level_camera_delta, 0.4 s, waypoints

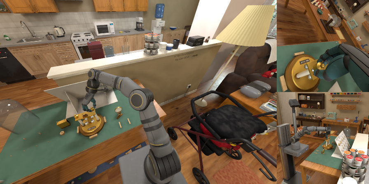R -293 475 357, 0 100 0, -58 0 -81, 16, tips 13 25 104, 20 53 105, 5 53 105. Base. Camera 660, 0 68 73, 100 0 0

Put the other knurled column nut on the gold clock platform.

R499504500501500501486t501508498i499495499m500497499 B500500500
